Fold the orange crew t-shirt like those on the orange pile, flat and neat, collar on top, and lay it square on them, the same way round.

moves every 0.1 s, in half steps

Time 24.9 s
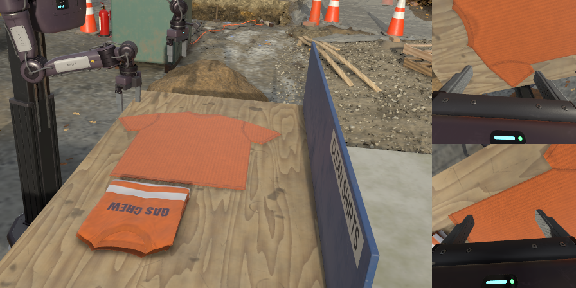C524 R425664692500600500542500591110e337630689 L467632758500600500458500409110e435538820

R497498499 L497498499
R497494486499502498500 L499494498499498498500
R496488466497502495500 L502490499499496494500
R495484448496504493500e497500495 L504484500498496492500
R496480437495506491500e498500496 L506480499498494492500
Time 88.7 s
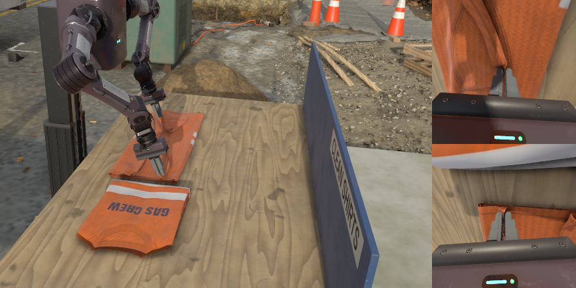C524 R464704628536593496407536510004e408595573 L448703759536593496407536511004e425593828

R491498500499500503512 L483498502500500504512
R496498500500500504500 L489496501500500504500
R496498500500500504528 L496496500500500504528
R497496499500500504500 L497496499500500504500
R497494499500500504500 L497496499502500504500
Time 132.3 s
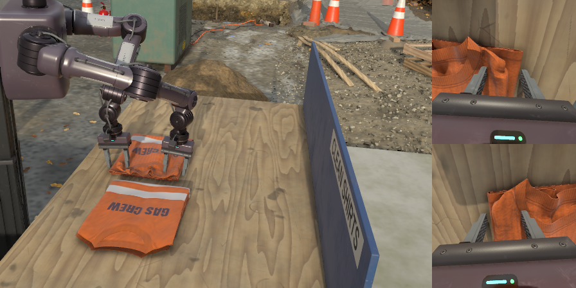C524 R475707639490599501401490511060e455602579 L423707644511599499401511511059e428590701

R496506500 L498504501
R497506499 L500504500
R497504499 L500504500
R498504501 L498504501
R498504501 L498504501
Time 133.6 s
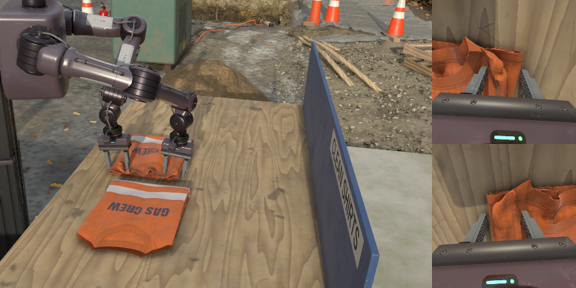C524 R475709639489599501401489511060e454603580 L423708644512599499401512511059e428591701

R494504501500500500500 L502502499499500498500
R491504500501500502488 L503502501499498498488
R491504500 L503504501499498498500
R493502499501500502490 L500502500499500498490
R493504499499500503490 L500502500500500496490
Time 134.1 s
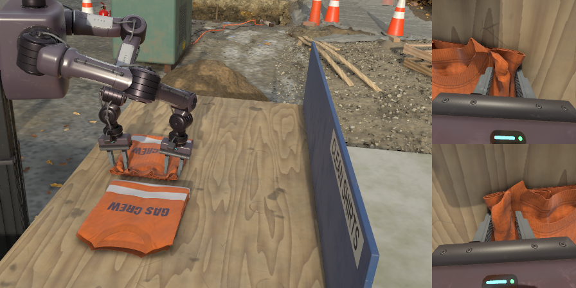C524 R473708639487599502402486511038e454603579 L424708644515599498402515510038e428591701

R495504498499500503494 L498504501500500496493
R493502499500500504500 L500504500500500496500
R495504498500500504493 L500506500500500496493
R493504499500500504500 L500504500499500494500
R495502498501500506493 L496504500499500494493
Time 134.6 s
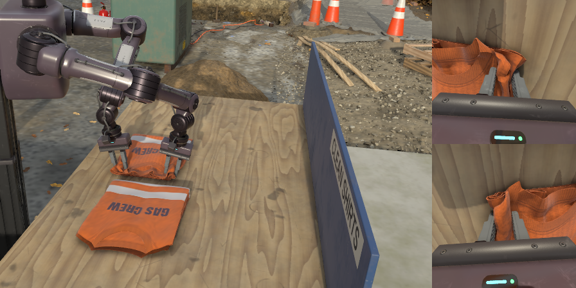C524 R471708639481598503402481511022e454604580 L426708644522598497403522510022e428592700

R493502499500500509500 L498504501498500492500
R493504499500500509492 L498504501499500494493
R491504500499500507500 L498504501
R493504499499500503492 L497506499500502500492
R493504499500500500492 L497504499500502500492
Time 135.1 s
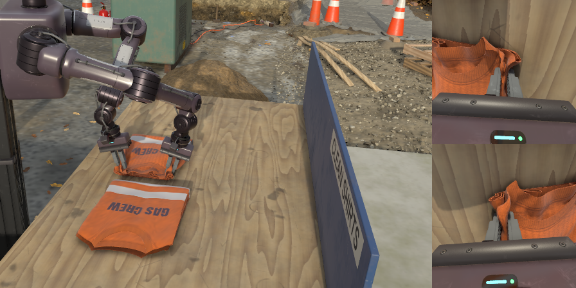C524 R470708639475597503404475511011e454605582 L427708644527596496404527511011e428592700

R493504499500500500494 L496504500501500502495
R495504498500500500494 L496506500501500502495
R496504500500500500495
R496504500500500500495
R496504500500500500495
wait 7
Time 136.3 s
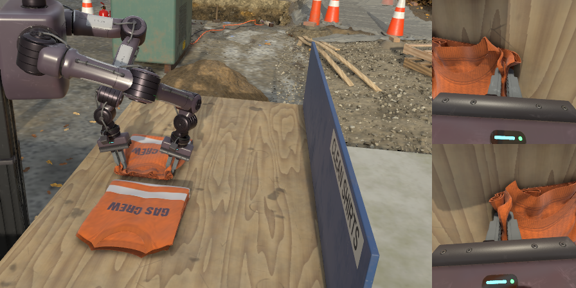C524 R470708639475597504404474511010e454605582 L427708644527596497404527510008e428592700

R496500497 L494500501500500504500
R497492499 L494494501501500506500
R496484500502500499500 L496486502505500504500
R496476502506502499500 L496478502508498503500
R499468503511502499500 L495470503511496499500
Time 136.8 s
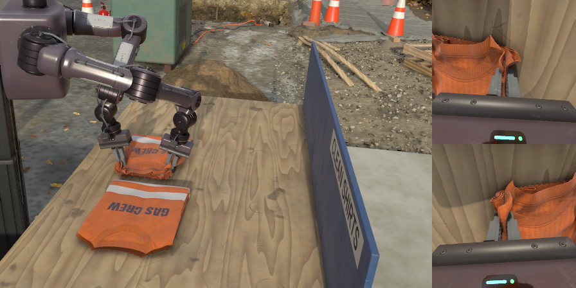C524 R470704640475597507404474511009e454603578 L427704645525597501404524510007e429590699

R499462503512502498500 L496464502512496498500
R499464503511504499500 L497464504511498499500
R500468504508504498500 L496470505509498500500
R498480505 L497482504506498499500
R497494504502500499500
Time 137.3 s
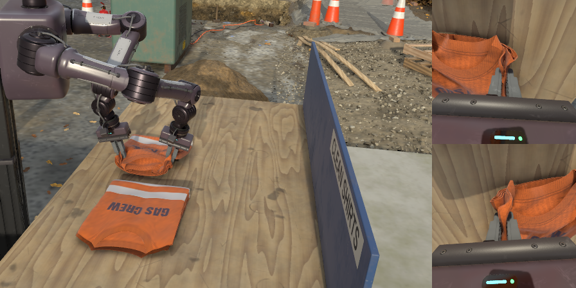C524 R470697640476596514404475511009e455600570 L426697645525596509404525511007e429586695

hold
R497498499
R497498499
hold
hold
hold
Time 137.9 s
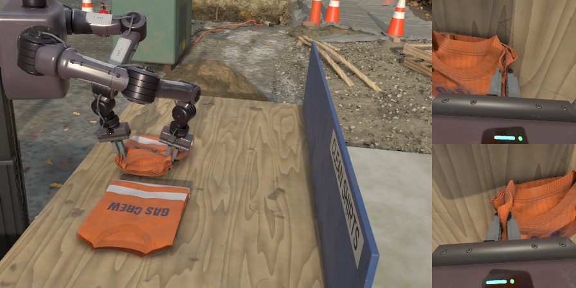C524 R470697640476596515404475510009e454600570 L427697645526596509404525511007e429587694

R503486501504502500500 L501486502504498498500
R506472499509504500500 L505472502507498496500e501480484
R511462499509504500500 L509462500510498497500e500474482
R512456501509502500500 L511456499511498499500e499468485
R518450500511502499500e500478479 L516452501511496499500e500456478
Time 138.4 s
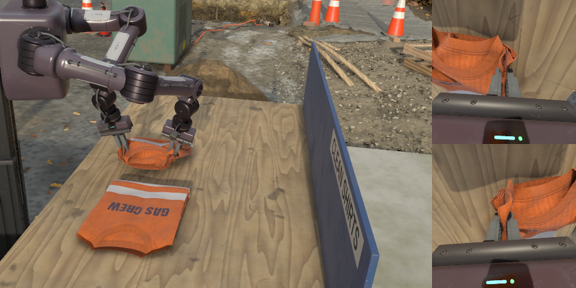C524 R473688640476595522404474511009e454598565 L429688645527595517404526511007e430581690

R521450500512504498500 L522452502511496499500e495446469
R524450503511504499500 L524452503511496499500e493448474
R523454501509504500500 L523454501511498499500e492456481
R526456502508502498500 L523458501509498500500e490456481
R523462501508502498500 L522462502508498498500e491464482
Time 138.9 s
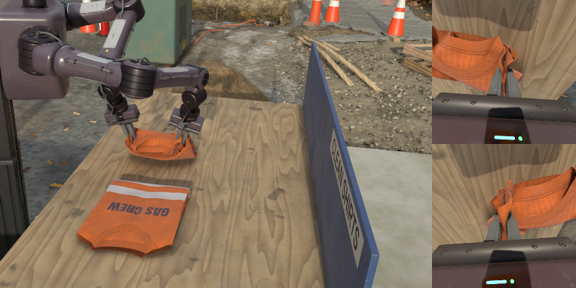C524 R480676640478592532404474511009e454593560 L437676645527592526404525511007e428567683

R517468502508502498500 L517468502506498499500e494478492
R513474502506502499500 L510474502506498499500e496484497
R507482501504502500500 L505484502e495488491
R504488500504502498500 L503490501504498500500e494486485
hold
